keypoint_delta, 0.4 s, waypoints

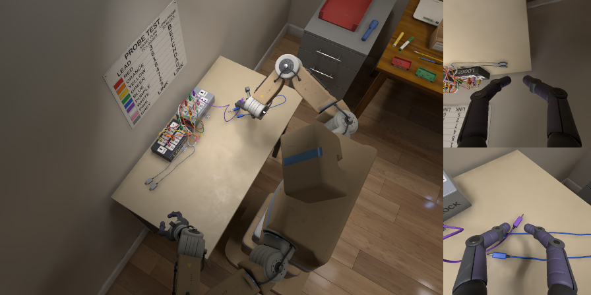R 89 1327 891, -22 71 67, 95 0 31, 24, tips 0 -20 146, 0 20 147. L -233 1224 276, -51 73 46, -67 1 -75, 20, tips 0 18 146, 0 -18 147. Base. Camera 1389, -2 90 43, 100 2 0

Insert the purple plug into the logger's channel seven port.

R465546522552501520548501494i500500500 L500500500503500503497500496t500500500i500500500 B500500500
